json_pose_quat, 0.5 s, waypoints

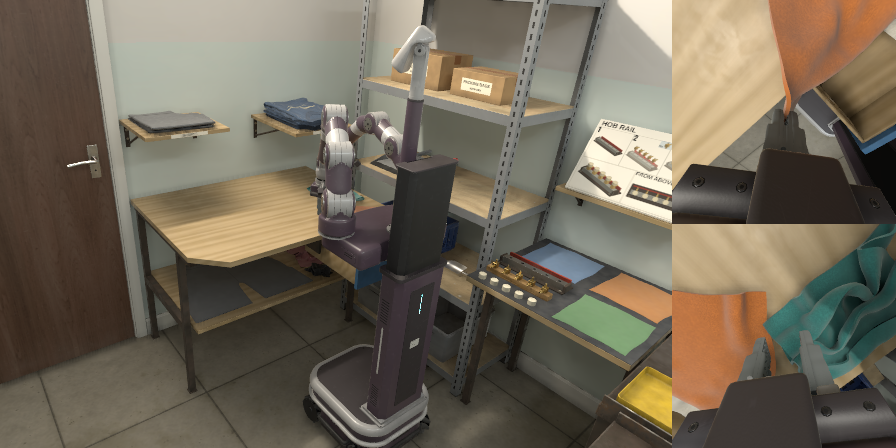R 595 -238 907, 17 0 -99, 85 -50 15, 34. L 369 18 910, 6 0 -100, -82 -57 -5, 3. Base. Camera -1088 1170 1744, 69 -58 -43, -62 -78 6
{"right": {"position": [0.595, -0.238, 0.907], "rotation": [0.043, 0.864, 0.497, 0.075], "gripper": 0.034}, "left": {"position": [0.369, 0.018, 0.910], "rotation": [0.012, -0.886, 0.462, -0.026], "gripper": 0.003}, "base": [0.000, 0.000, 0.000]}

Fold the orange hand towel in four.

{"left": {"position": [0.358, 0.019, 0.910], "rotation": [0.011, -0.886, 0.463, -0.025], "gripper": 0.000}, "base": [0.012, 0.000, 0.000]}
